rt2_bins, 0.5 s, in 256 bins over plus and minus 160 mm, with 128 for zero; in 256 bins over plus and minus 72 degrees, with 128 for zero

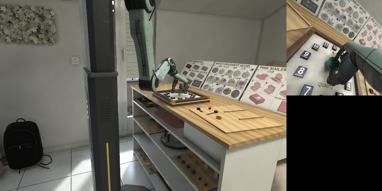R 529 301 49, 0 3 -100, 98 -18 -1, 28, tips 22 24 129, 23 88 130, 8 54 76, -14 51 68. Base. Camera -231 -804 371, 37 90 -25, 93 -38 0

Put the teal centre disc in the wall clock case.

0 128 128 113 128 128 128 226 128 128 128 128 128 128 128 128 128 128 128 128 128 128 128
